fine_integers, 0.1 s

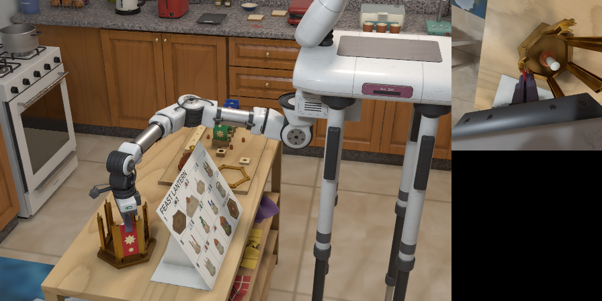R 689 416 140, 0 0 -100, 58 -81 0, 3. Base. Camera 53 1685 1181, 22 -84 -49, -97 -24 -2
68866,41593,13977,-29880,-9584,-22,270,0,0,0

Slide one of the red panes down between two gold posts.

68866,41593,13877,-29922,-9453,-22,1769,1,-5,0
